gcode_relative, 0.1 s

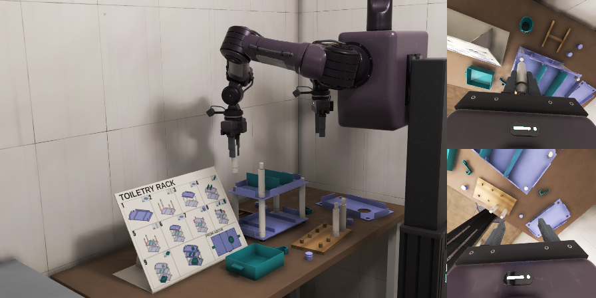R 346 -201 356, 0 0 -100, 61 -79 0, 72. L 552 51 300, 0 0 -100, 18 -98 0, 21. Base. Camera -526 1471 685, 61 -77 -20, -79 -62 -3

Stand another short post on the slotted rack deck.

T2 G91 G1 X0.4 Y0.8 Z-11.3 A0.0 B0.0 C0.0 S0.0
